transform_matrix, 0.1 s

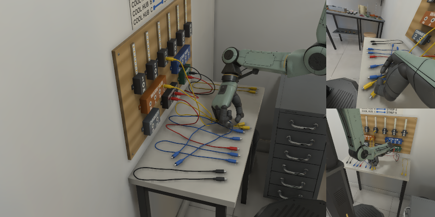R 345 125 24, -40 0 -92, 8 100 -3, 8, tips 22 37 129, 24 76 131, 8 52 89, -14 49 80. Base. Camera -223 1052 780, 61 -59 -53, -72 -69 -6
matrix: -0.915 0.076 -0.395 0.345 0.083 0.997 0.000 0.125 0.394 -0.033 -0.919 0.024; gripper: 0.008; thumb: 0.022 0.037 0.129; index: 0.024 0.076 0.131; middle: 0.008 0.052 0.089; ring: -0.014 0.049 0.080
base: 0.000 0.000 0.000

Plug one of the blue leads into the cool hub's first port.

matrix: -0.927 0.068 -0.369 0.331 0.103 0.992 -0.076 0.130 0.361 -0.108 -0.926 0.015; thumb: 0.022 0.036 0.129; ring: -0.013 0.049 0.079
